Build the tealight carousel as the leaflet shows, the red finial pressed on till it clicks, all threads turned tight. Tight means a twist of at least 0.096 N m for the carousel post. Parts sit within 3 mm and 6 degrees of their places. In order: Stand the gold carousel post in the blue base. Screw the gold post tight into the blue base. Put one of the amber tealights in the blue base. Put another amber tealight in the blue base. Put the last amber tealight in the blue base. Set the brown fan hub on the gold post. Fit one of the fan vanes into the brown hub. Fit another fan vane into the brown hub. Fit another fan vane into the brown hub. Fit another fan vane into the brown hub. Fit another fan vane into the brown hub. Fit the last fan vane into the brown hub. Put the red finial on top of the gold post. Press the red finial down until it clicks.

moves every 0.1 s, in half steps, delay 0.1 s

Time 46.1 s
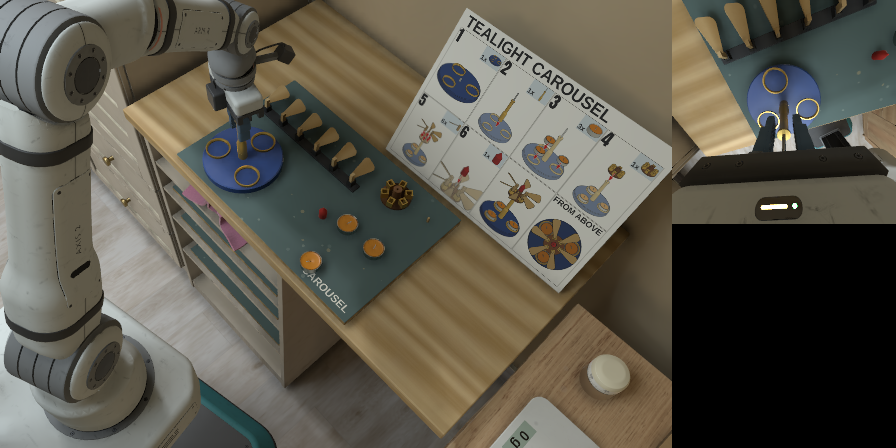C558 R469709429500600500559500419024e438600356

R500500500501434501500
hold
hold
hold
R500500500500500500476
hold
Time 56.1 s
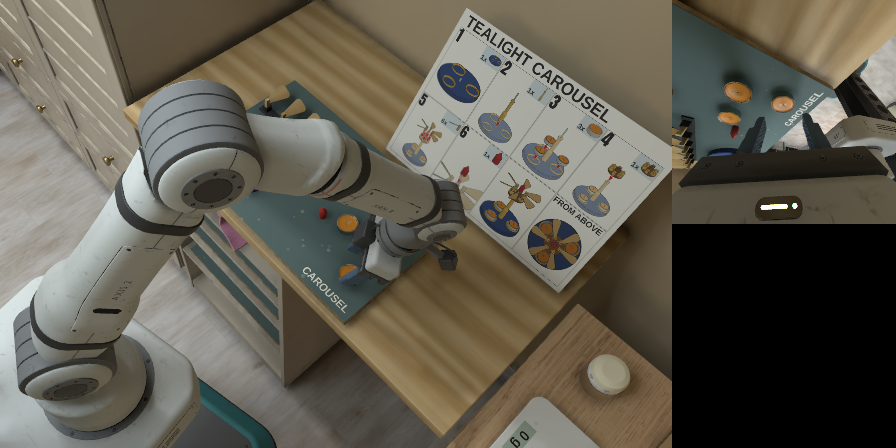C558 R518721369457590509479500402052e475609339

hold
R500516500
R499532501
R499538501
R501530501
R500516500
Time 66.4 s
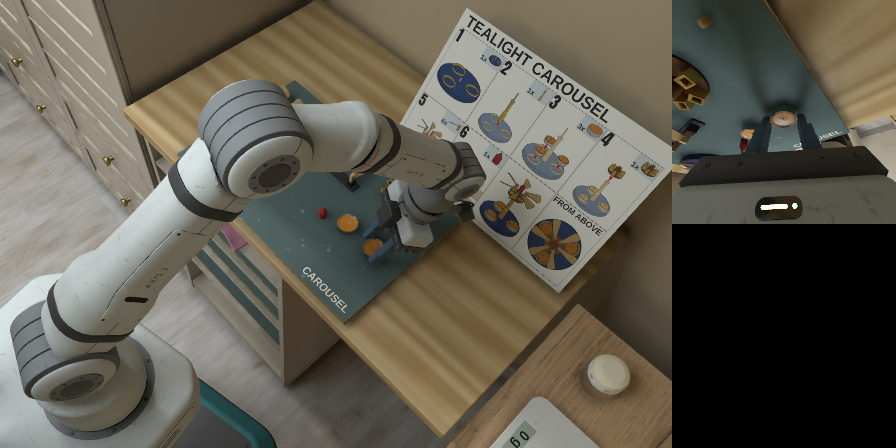C558 R529728382457590492519500402037e486621352

R491466508500498500500
R480460522500494500500
R456460547500486500500
R436466569499478501500
R421476583499474501500
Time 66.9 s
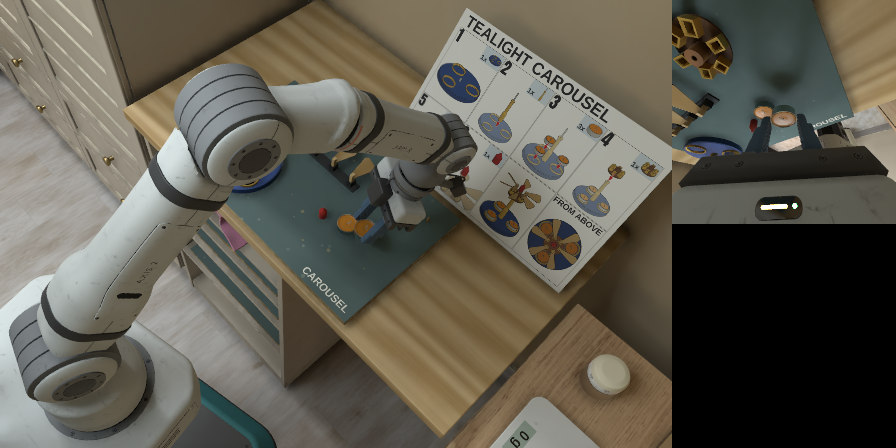C558 R522719388458590489525500403037e480617353

R417486587500474500500
R415492588500474500500
R415498588501472501500
R418502588501472501500
R418506588501474501500
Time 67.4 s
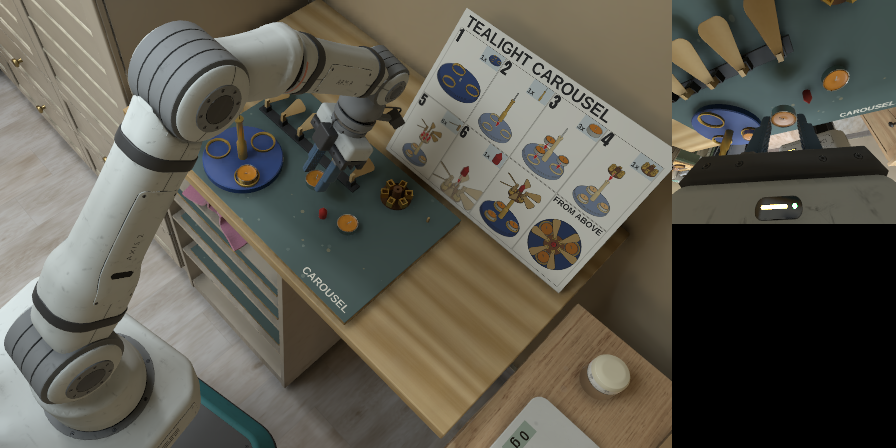C558 R501717411462590479549500413037e469615365

R420508587500474500500
R424510583500476500500
R434512570501480501500
R449512554501484501500
R466510534500488500500
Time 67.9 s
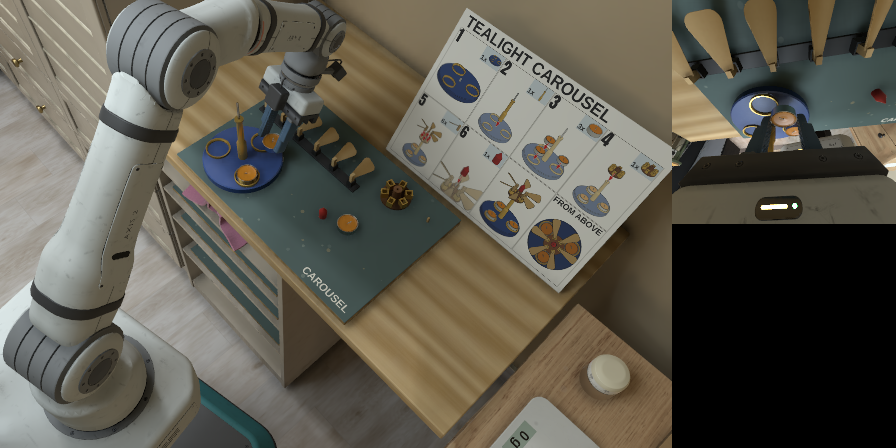C558 R481719432467590471566500425037e460619379

R480508522500494500500
R491504511
hold
hold
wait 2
R501500499500498500500
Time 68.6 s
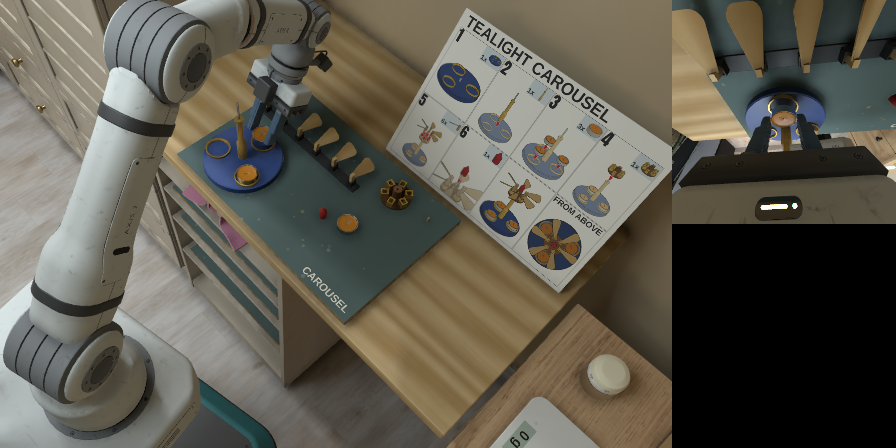C558 R477721436468590470569500428037e457621383

hold
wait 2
R499502499
R500506500
R500510500
R500512500
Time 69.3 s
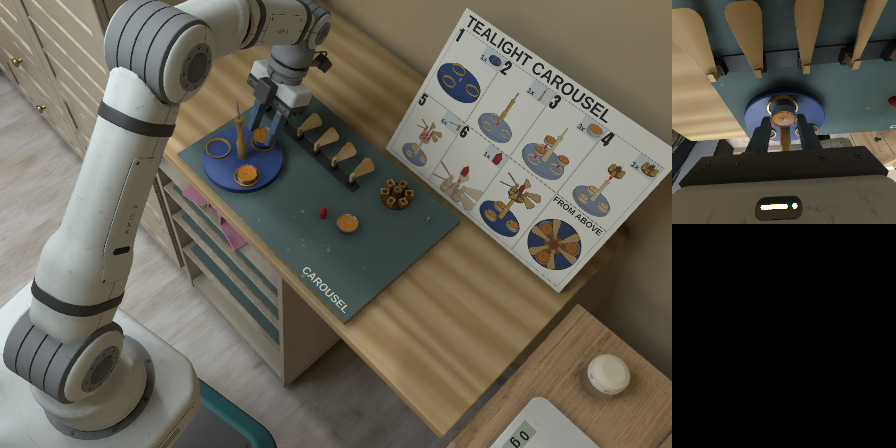C558 R477721436468590469570500428037e458621383

R500512500501502499500
R500510500
R500508500
hold
hold
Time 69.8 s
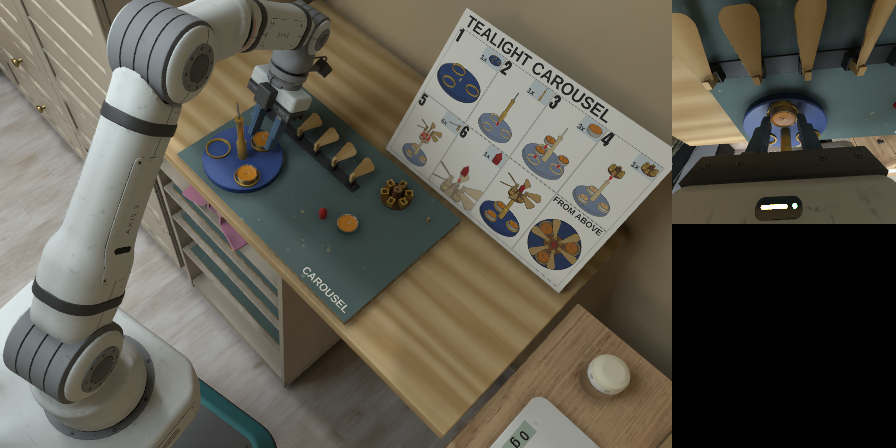C558 R478724436469590470569500428037e458622383

R500502500500500500511
hold
hold
hold
R499498499
R499488499
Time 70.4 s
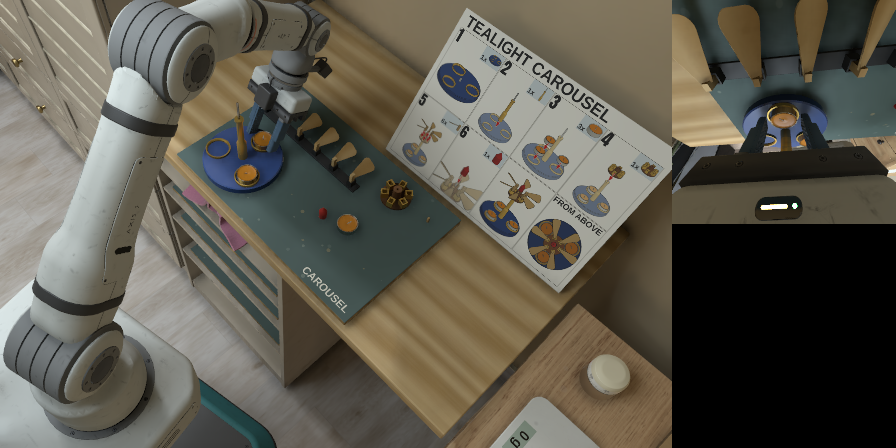C558 R478725436469590470569500428048e458622384

R503476497500498500500
R515470486500490500500
R528472471500480500500
R547478448499466501500
R564484428500456500500
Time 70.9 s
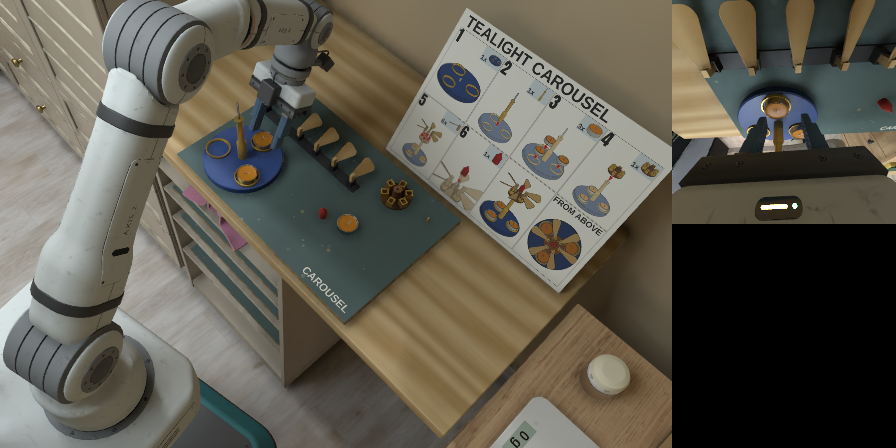C558 R481719432472590467576500435048e458619380

R575492419500450500500
R577496416500446500500
R579500417499444499500
R579504417499444499500
R577506422500446500500
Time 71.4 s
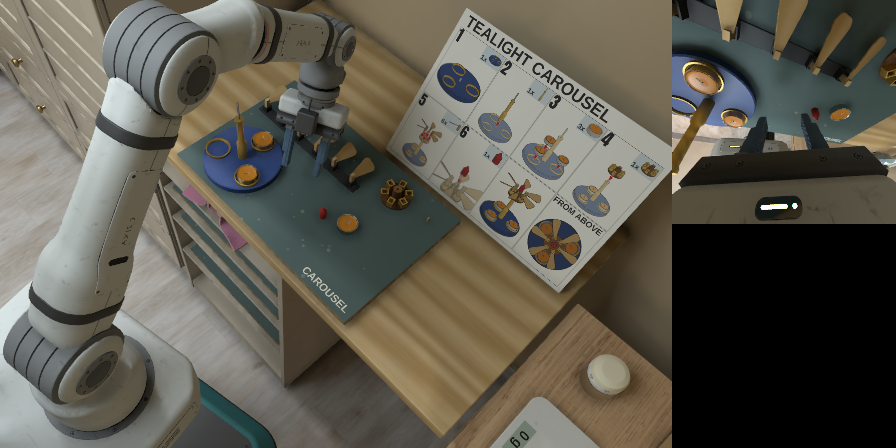C558 R499717413487590458596500471048e461615373

R573508426500450500500
R563510435500456497500
R548510449500466497500
R532510467499476499500
R520510481500486500500
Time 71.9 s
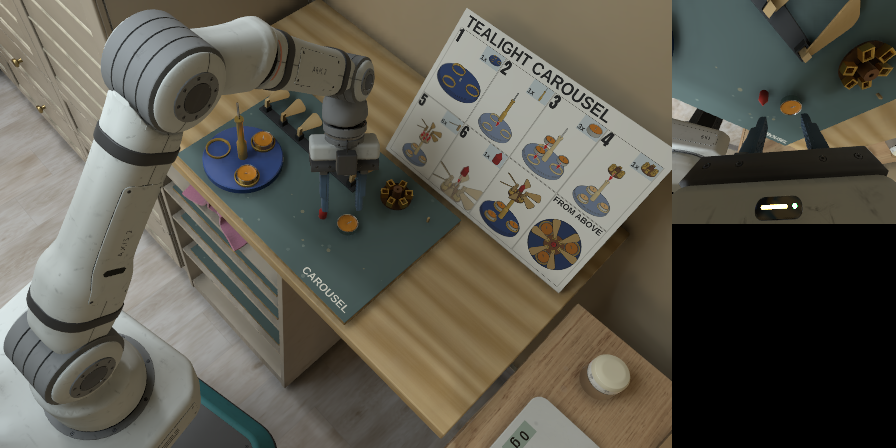C558 R517720395506590457599500514048e463611364

R509506492500494500500
hold
R500500500
hold
hold
hold
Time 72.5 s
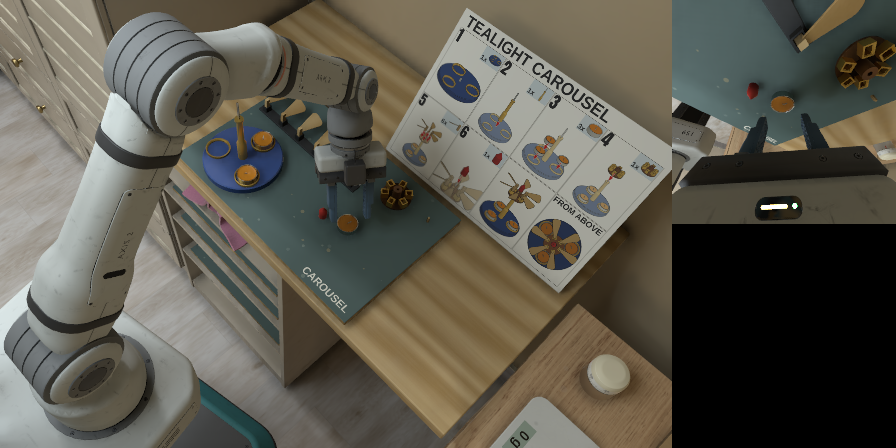C558 R519721393508590457598500518048e464612364

hold
R500516500500500500504
R499532501
R499538501
R499530501
R499518499
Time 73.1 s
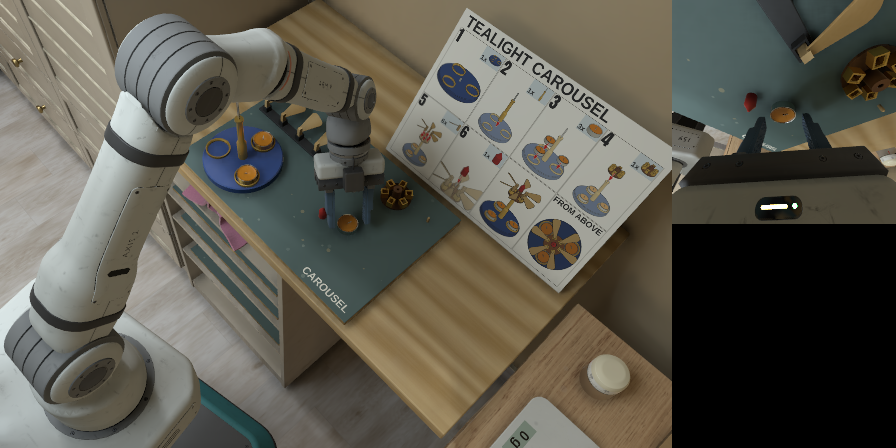C558 R519727393508590457598500518052e466614366

hold
R500500500
hold
R500498500500500500482
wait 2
R500500500
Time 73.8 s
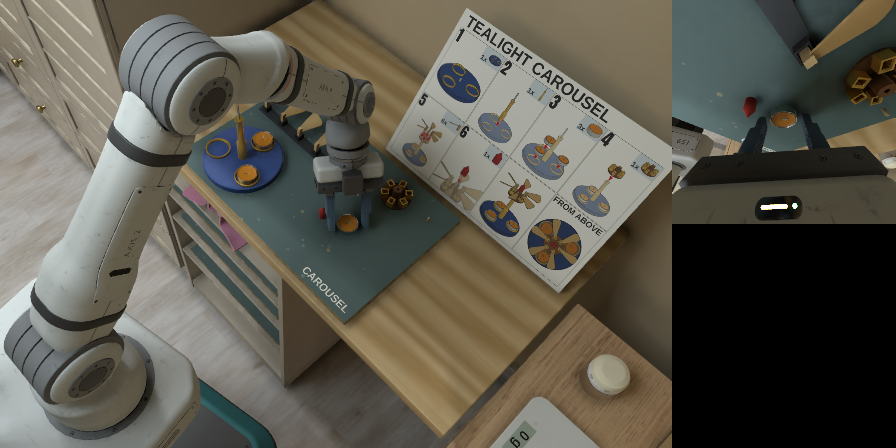C558 R519728393508590457598500518040e466614367

hold
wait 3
R500490500
R499480499
R489470486
R474462472500498500500
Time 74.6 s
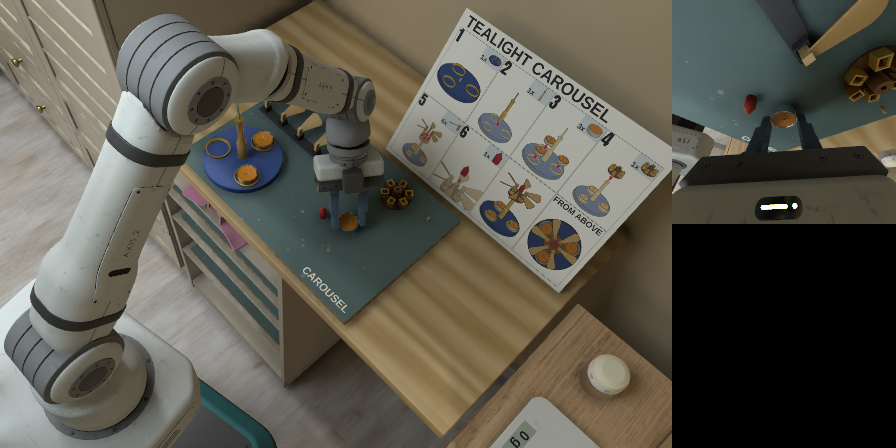C558 R519726393508590457598500518036e465614366

R450444462500496500500
R428430461500492500500
R407428475500490500500
R398432491500486500500
R392442514499484501500
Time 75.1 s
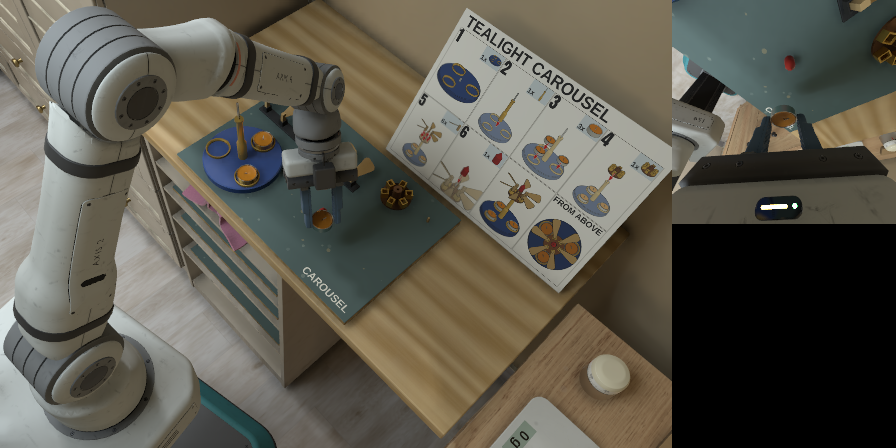C558 R504712385511590458597500523036e451602353

R389450528499482501500
R391462545499482501500
R392474558500480500500
R399490573500480500500
R406504584500480503500
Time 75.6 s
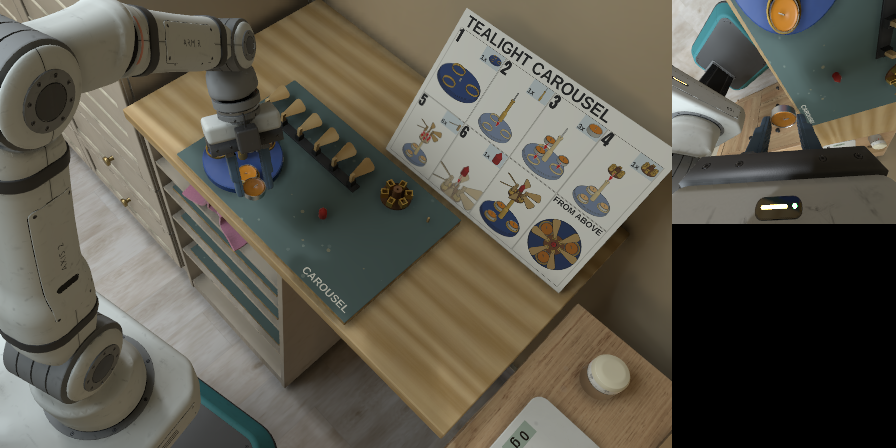C558 R474699395519590460591499541036e433596346

R421522594500482503500
R436540599499484501500
R457560601500486500500
R480572596501488501500
R499570578
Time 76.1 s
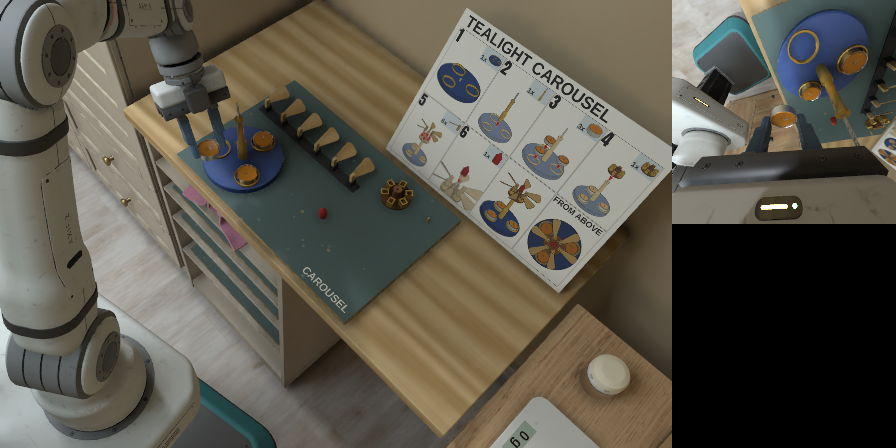C558 R457709419524590463584500554036e431604367

R510562557
R513546537
R509530521500498500500
R504514510
R501504504
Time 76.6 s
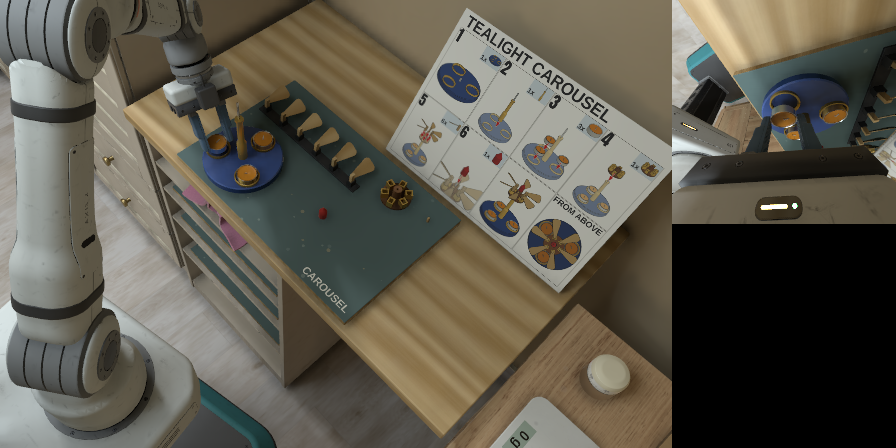C558 R459721430525590463583500556036e433611379

hold
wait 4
R500502500
R499506501
R498510504
R498510504503500500500
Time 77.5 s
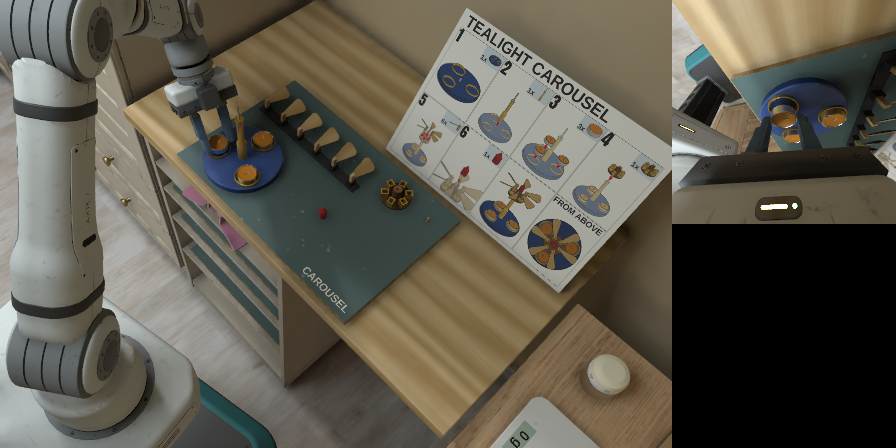C558 R459722430525590463583500556036e433611379

R499510501
R500508500
R500508500
hold
hold
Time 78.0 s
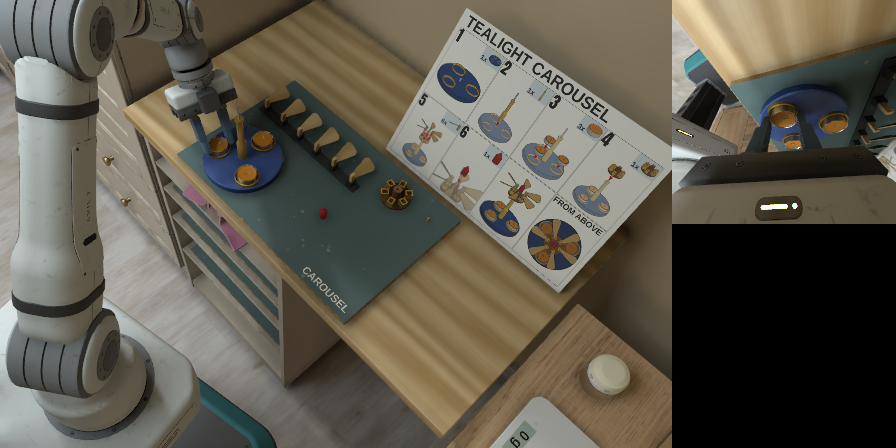C558 R459724431525590464583500556036e433612380

R500500500500500500512
hold
hold
hold
hold
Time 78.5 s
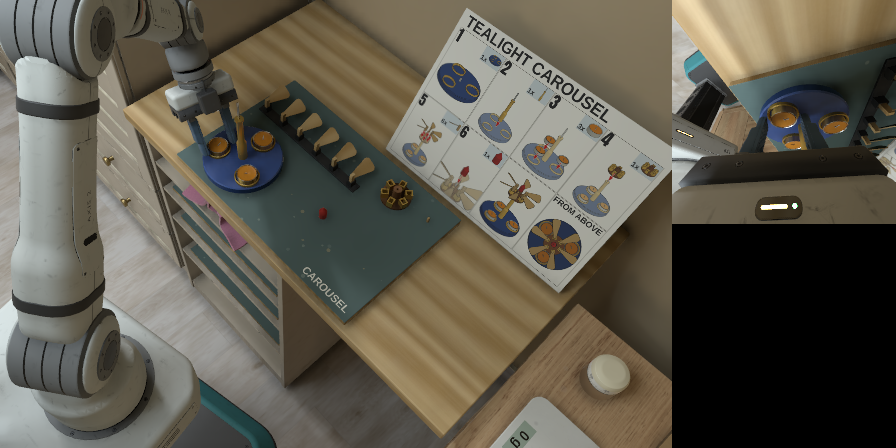C558 R459724431525590464583500556048e433612380

R500490500
R500480500
R509476519500502500500
R523480542501504501500
R554484557504508504500
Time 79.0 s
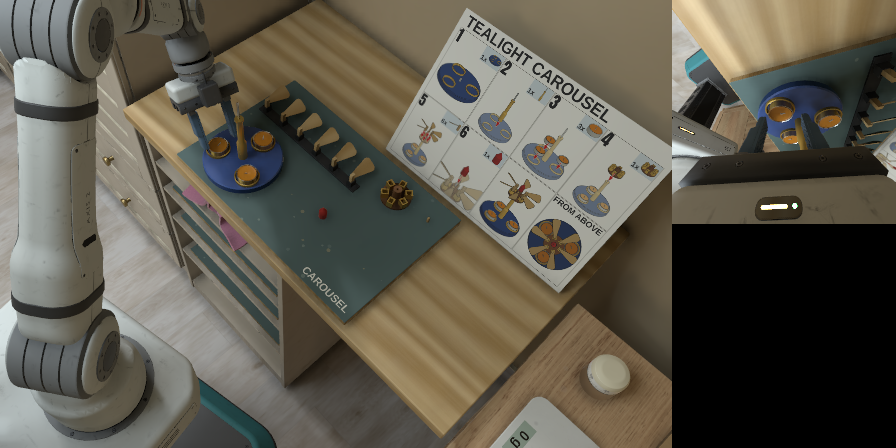C558 R461720435524590465583500555048e434613381

R585484558508514506500
R606484543511520506500
R615490526514524506500
R619494509517526506500
R620494496517526506500
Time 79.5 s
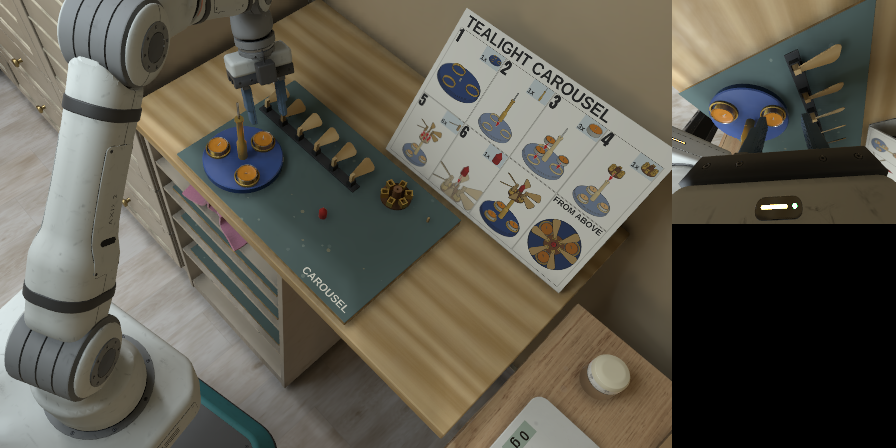C558 R487717445512595471592500539048e449619384

R618496485518526505500
R617498478518526505500
R614500469517526503500
R613502462517526503500
R609504452518526502500
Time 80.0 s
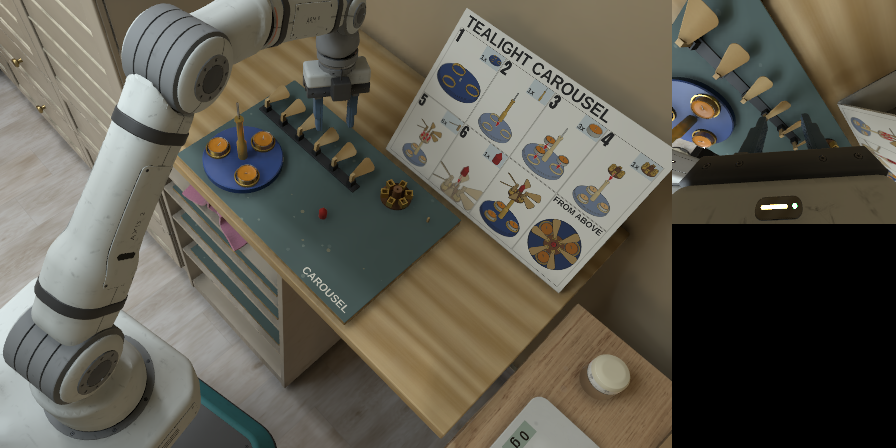C558 R518717439502599484599501516048e466622378

R605504442518526499500
R595504432516524499500
R583506422516522499500
R559506417513518499500
R532506420507512499500
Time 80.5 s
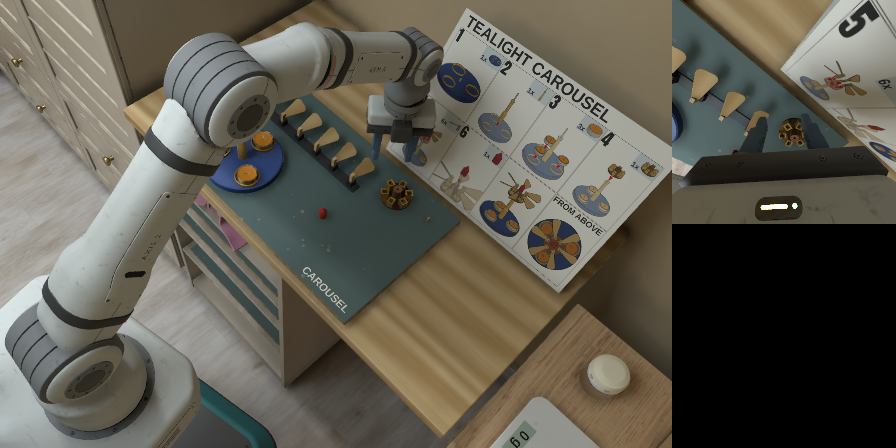C558 R540718422500600497600500497048e475622369

R510506441503506500500
R500504462
R498502480
R497500491
hold
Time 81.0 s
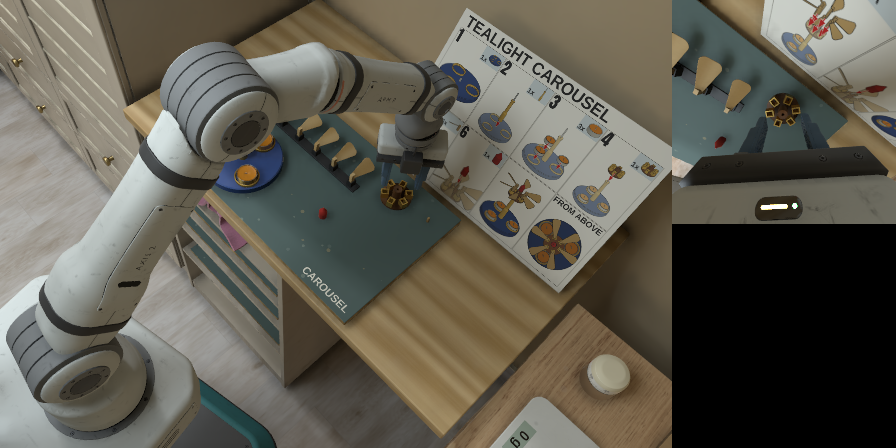C558 R542719411500600500600500493048e476618361

hold
hold
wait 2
R499514501501502499484
R497528503
R498534504
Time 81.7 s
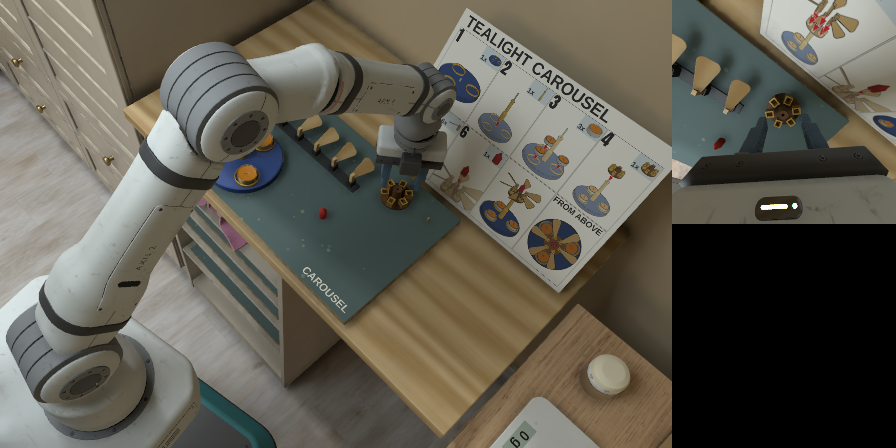C558 R542722411500600500600500492039e477618361

R499530501
R500518500
hold
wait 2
R500500500500500500468
hold
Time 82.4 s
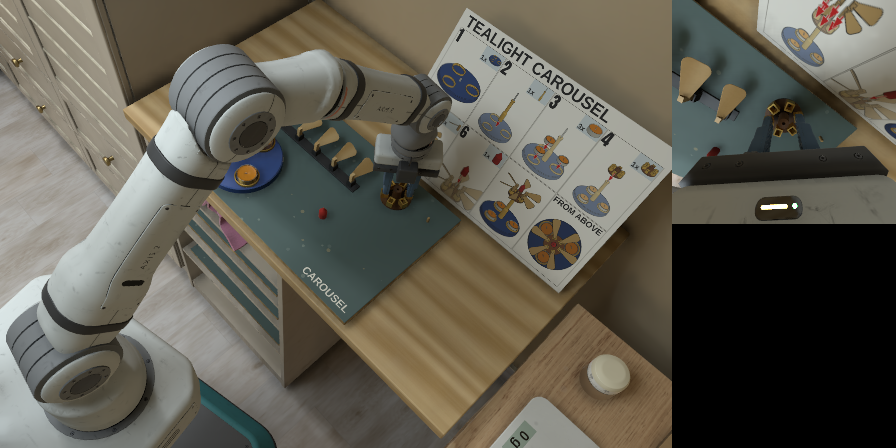C558 R542726411500600500600500492032e478620362

hold
hold
hold
hold
hold
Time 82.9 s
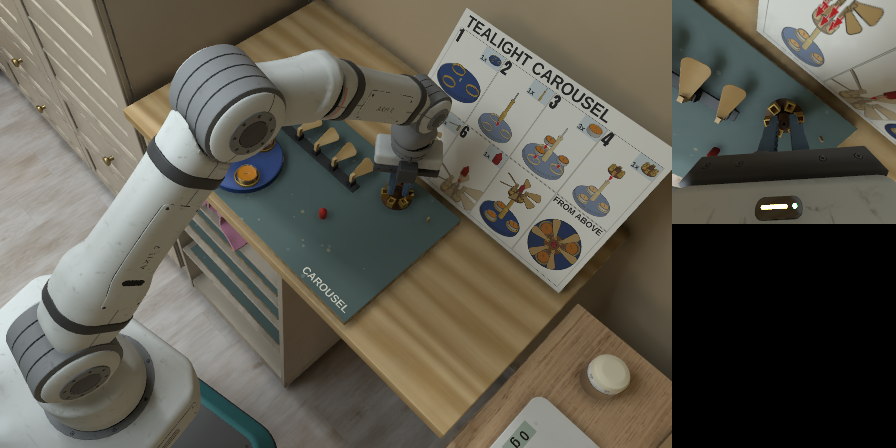C558 R542726412500600500600500492015e478620362

hold
R499488499
R497478500
R484470504500498500500
R467464509500496500500
R444450514500494500500
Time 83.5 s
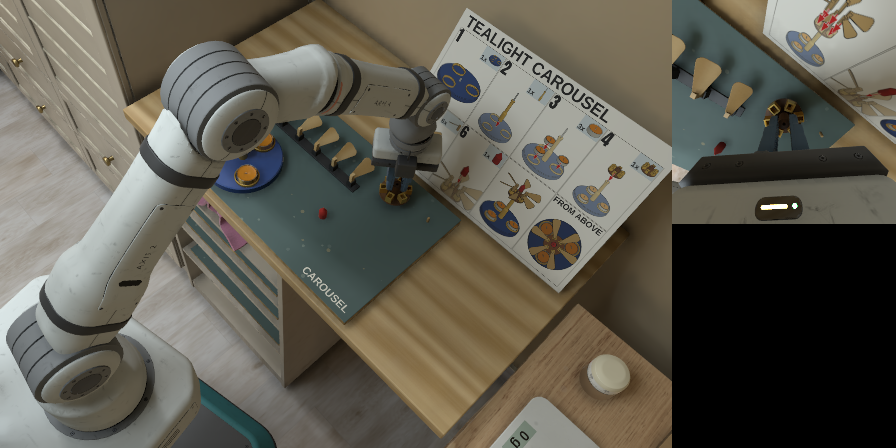C558 R540722412500600500600500493015e476618362

R423438518500492500500
R409434520500490500500
R403432523500490500500
R403432523499490501500
R402434524500490503500
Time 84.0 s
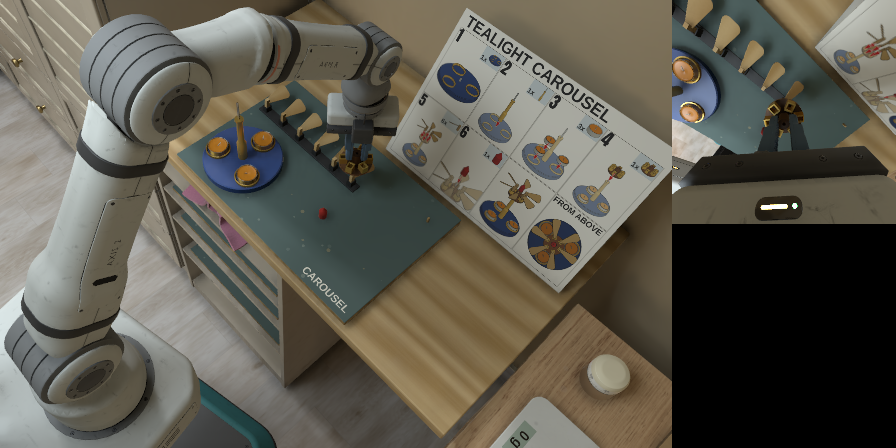C558 R518706417501600500600499501015e461607357

R402436524500488503500
R400436525501488501500
R399440524500490500500
R399442524499490501500
R399448524499488501500
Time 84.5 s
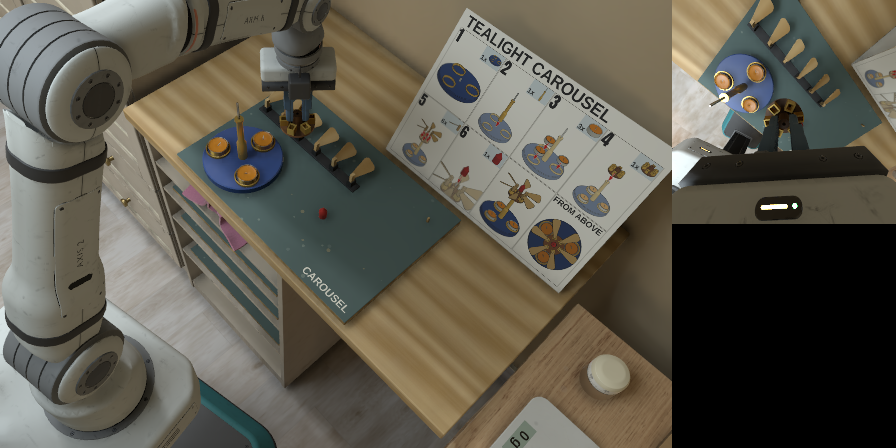C558 R490688424501600500599499511015e441598349

R403458523500490503500
R417476520501492501500
R436492517501492501500
R460506510
R481514504
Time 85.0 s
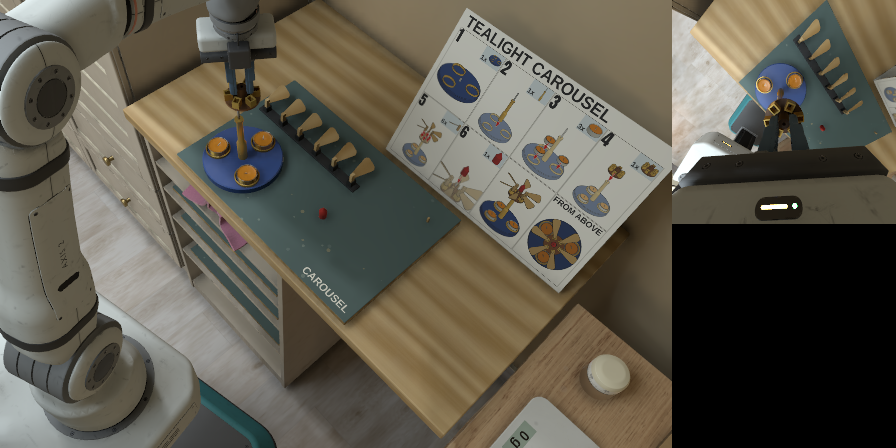C558 R471682428500600501598500519015e435597346

R496512501
hold
hold
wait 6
R500502500
R500506500
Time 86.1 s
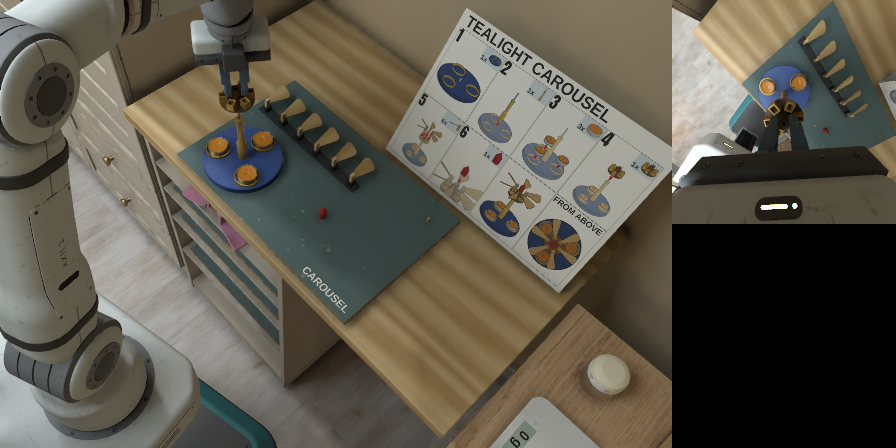C558 R470684428500600501598500519015e434597347

R499510499500498500500
R500510497
R501510499
R500512500
R500512500
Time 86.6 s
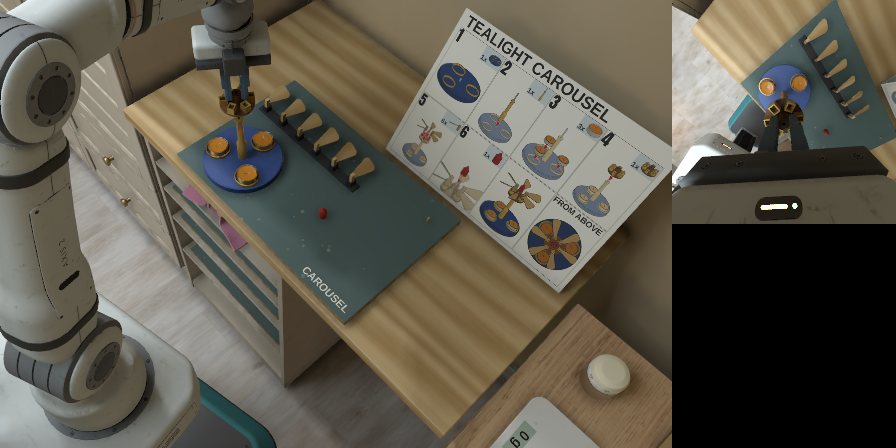C558 R470686428500600501598500519015e435597347

R500514497
R501512499
R501512499
R501512499
R500512497
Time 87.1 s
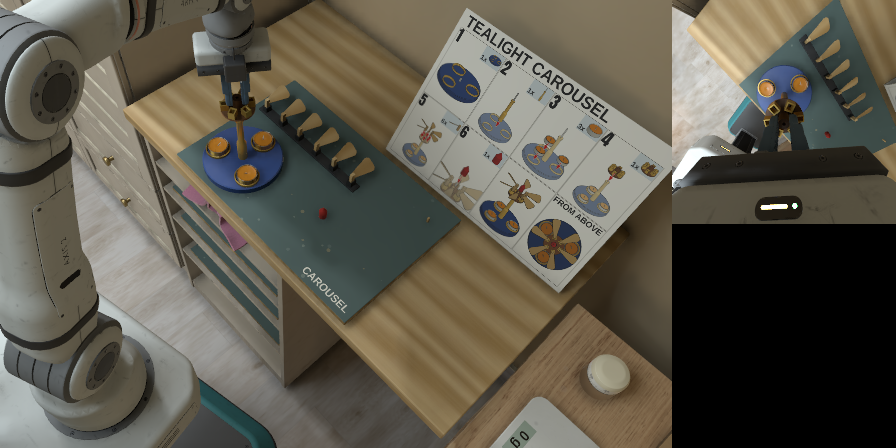C558 R470690428500600501598500519015e435597348

R500512497
R501512499
R501512499
R500512497
R500512497
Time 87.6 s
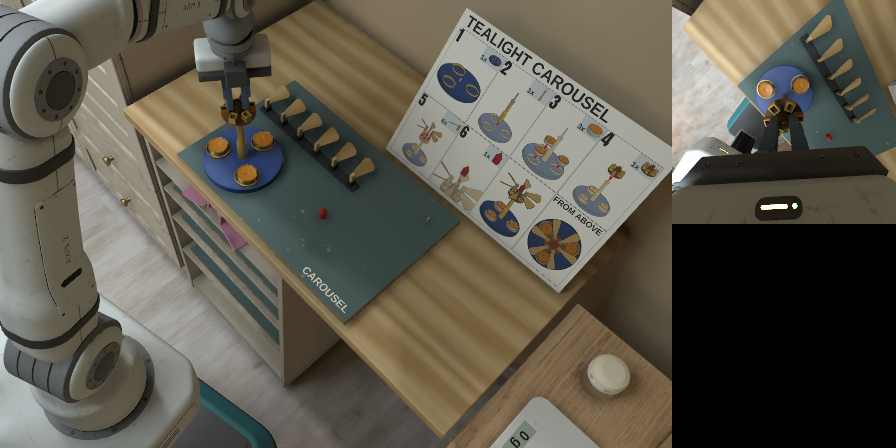C558 R470693429500600501598500519015e436597349

R501512499
R501510499
R501510499
R500508497
hold
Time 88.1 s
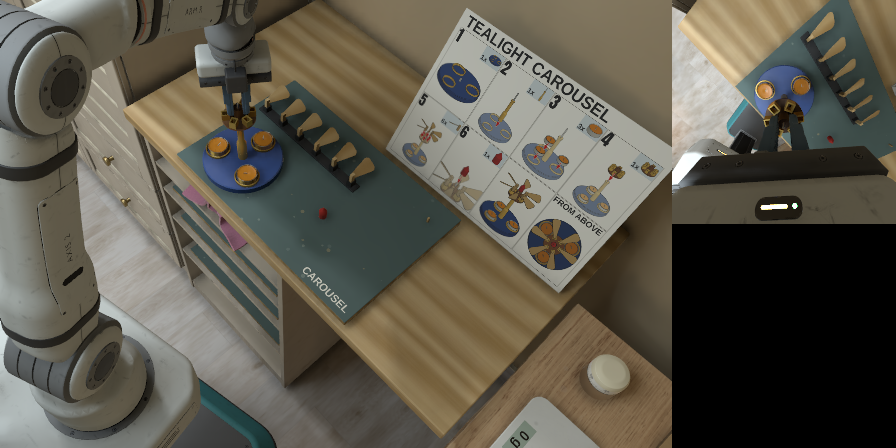C558 R470696429500600501598500520015e436598350

hold
R500500500
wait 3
R500500500500500500510
R500500500500500500509
hold
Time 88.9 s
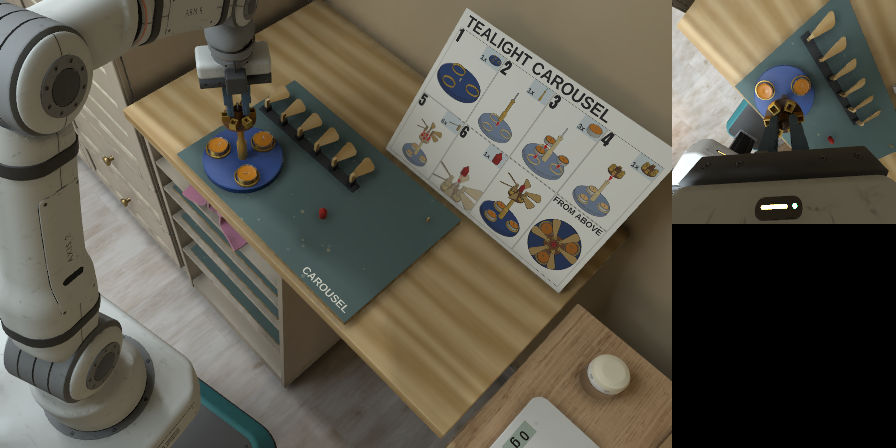C558 R470696429500600501598500520022e436598351

hold
R500498500
R500482497
R501464499
R508458506493512498500
R518470519484526498500
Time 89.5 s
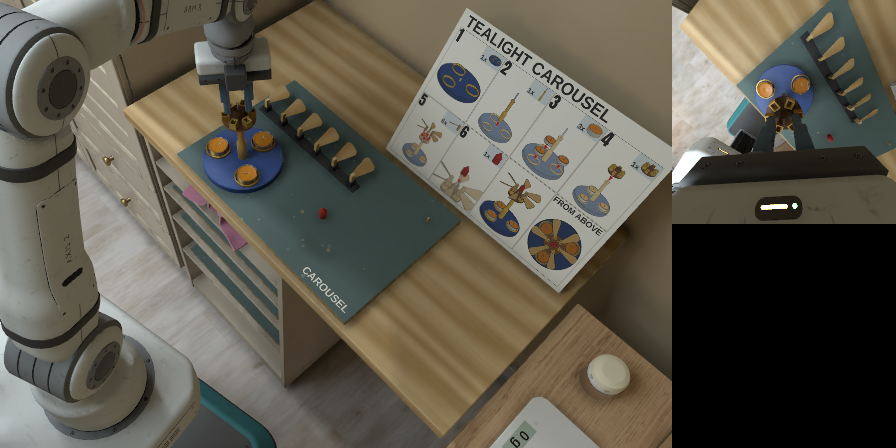C558 R470693428500600501598500520024e435597349

R529490533477542499500
R536506541473554501500
R537520542470560503500
R536532543470560506500
R534542545471560510500
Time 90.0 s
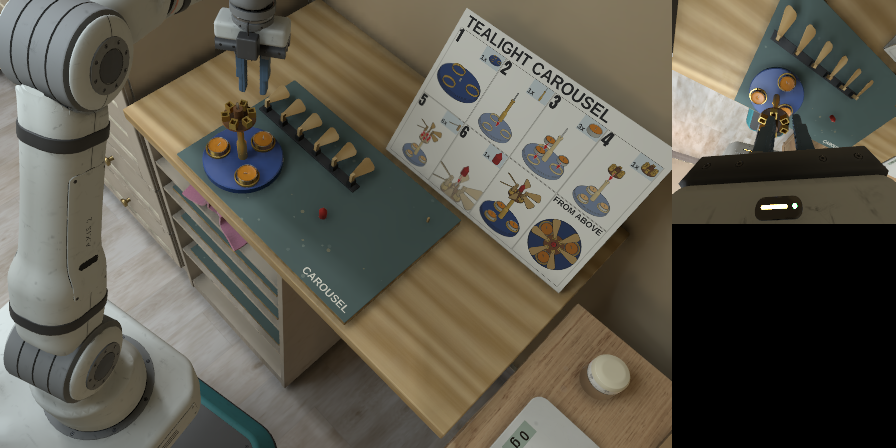C558 R478691437495598479597500475024e446609371

R531550545474558513500
R528562542477552513500
R524570537481546512500
R518574527487536512500
R511570517491524508500
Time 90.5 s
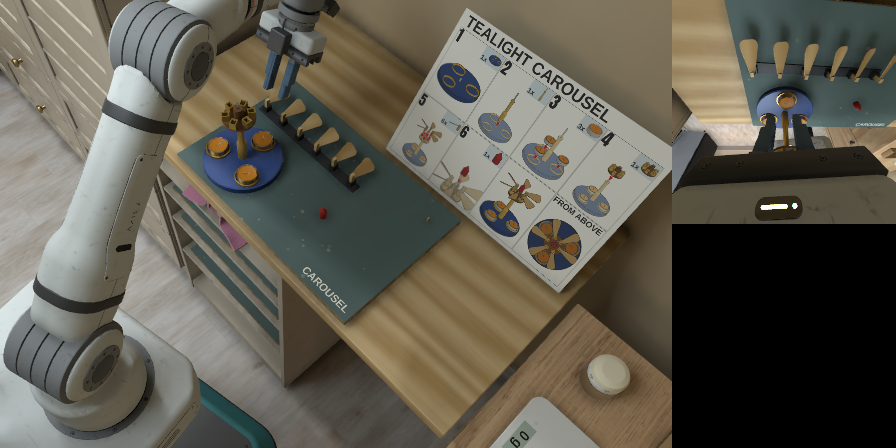C558 R484705447473590467577500436024e459626387

R505554509496512504500
R501536504
R500518500
hold
R500500500
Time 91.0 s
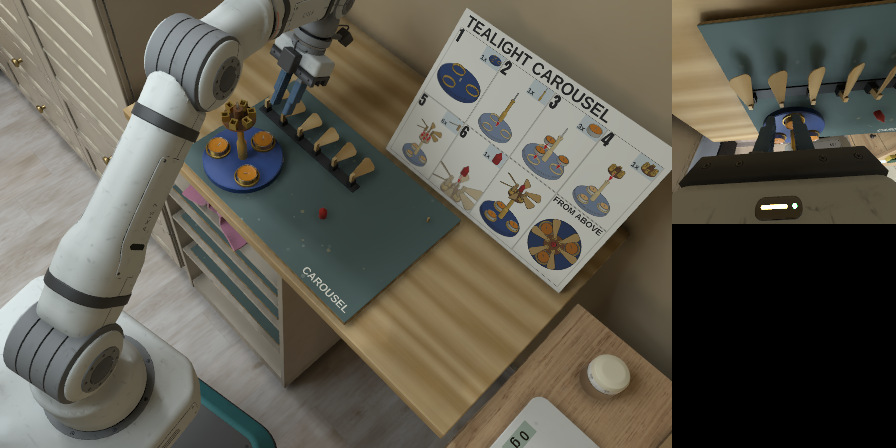C558 R486717450465588466569500428024e464635393

hold
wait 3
R499512501501500499491
R498522504
R500526503501500501500
R500522500
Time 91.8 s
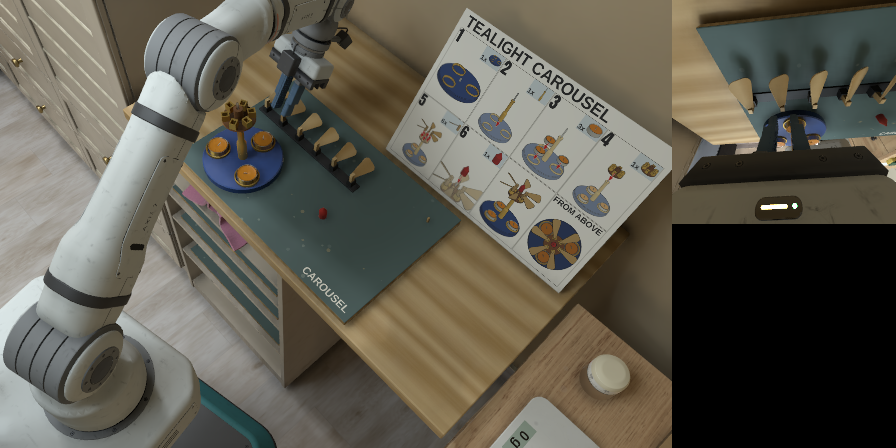C558 R486720450466588467569500428015e464636393

R499514499
hold
R500500500
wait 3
R500498500500500500485
hold
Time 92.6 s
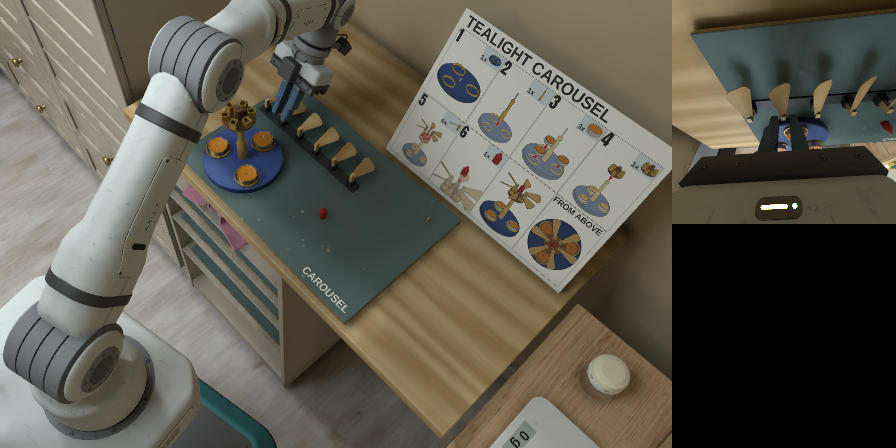C558 R486723451465588467569501428015e464637394

hold
hold
hold
hold
hold
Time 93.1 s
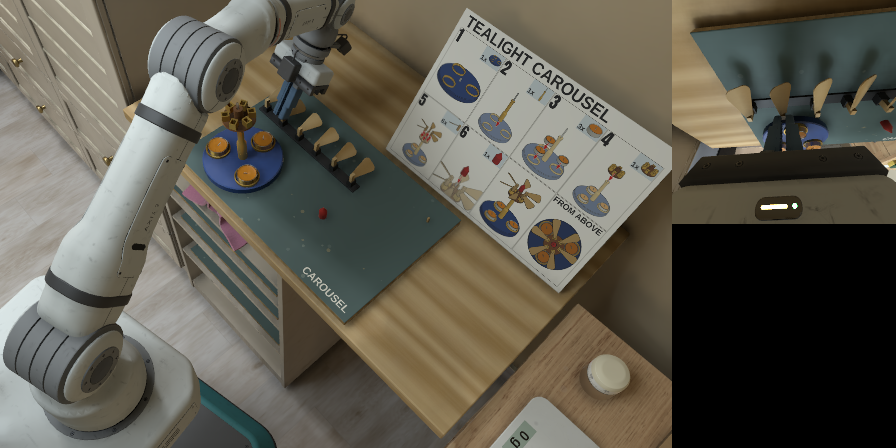C558 R486723450465588467569501428005e464637394

hold
R500482500
R500462500501498499500
R497446494501488499500
R493440487500474500500
R488434481500454500500
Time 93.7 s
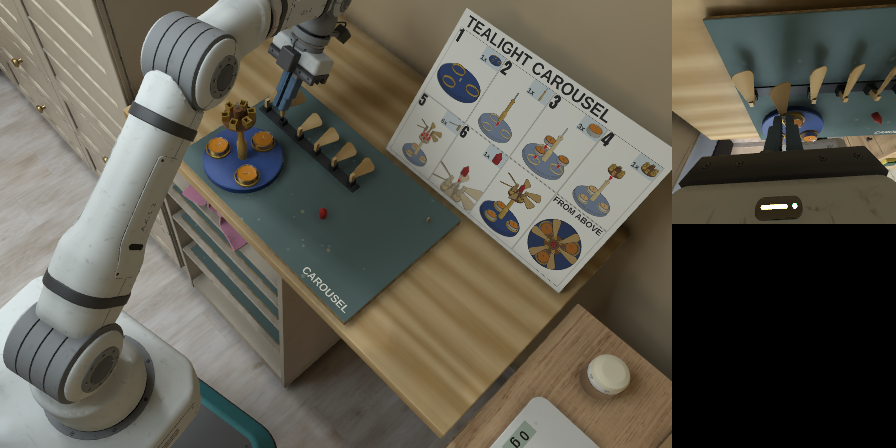C558 R486715450467588466573501432005e463634392

R484432474501436499500
R481434468501424499500
R481438468501420499500
R482444470501418499500
R481448471501418499500
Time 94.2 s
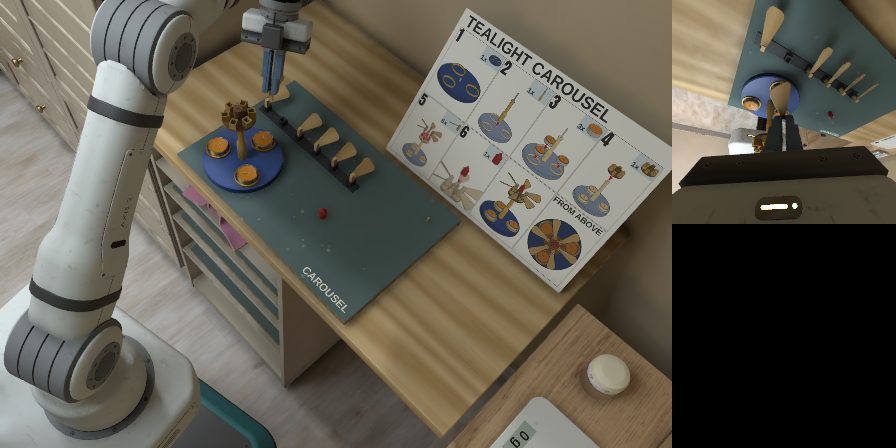C558 R481697442497589455600500495005e449620385

R481450471501416499500
R480454473501416501500
R480458473501414501500
R479460475501414501500
R478464477501412501500
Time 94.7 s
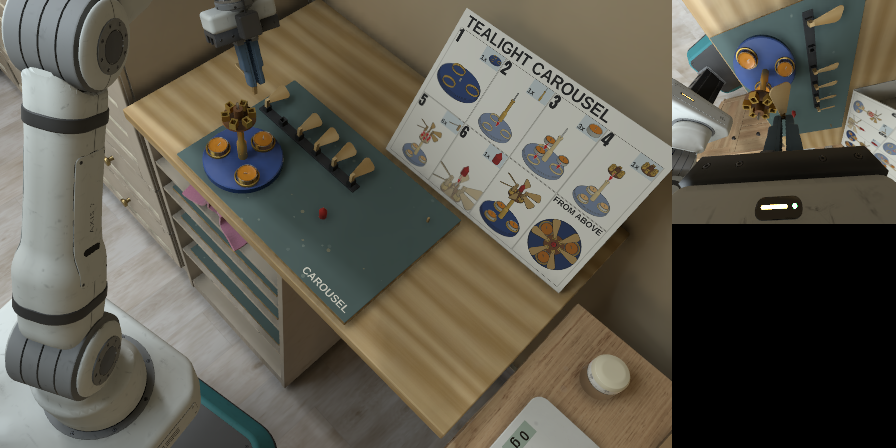C558 R477686436526589464580500560005e439608373

R475468477501412501500
R474476478501412501500
R474482478503412503500
R472498479501414501500
R474512481500424503500
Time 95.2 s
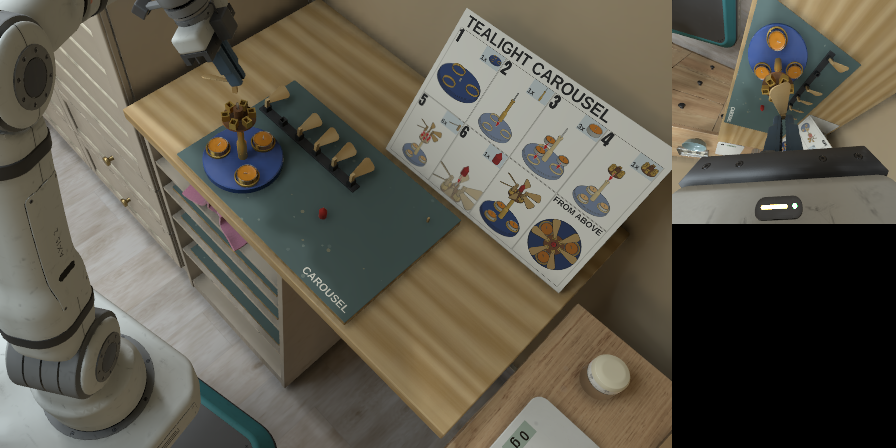C558 R469680429543590498506500600005e428596345

R479528487500444503500
R487538493500466503500
R494536497500482500500
R500526500
R500512500
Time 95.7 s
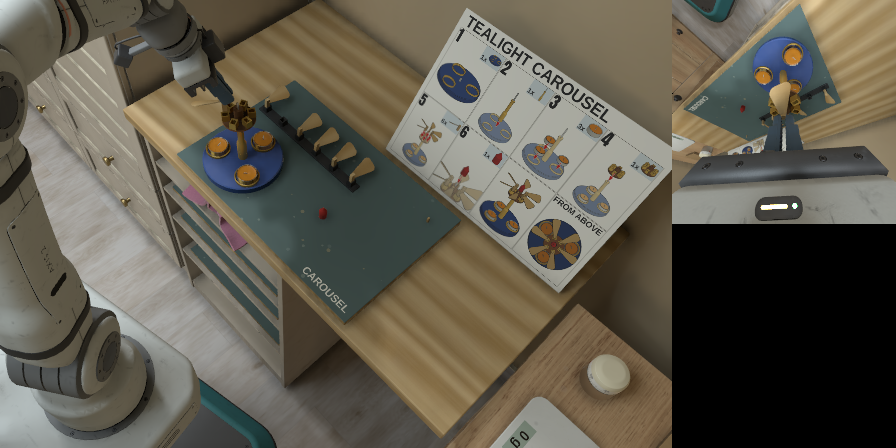C558 R466687428541591510475500597005e426594338

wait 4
R500500500
hold
hold
hold
R500502500
R499506501
R499510501500498500500
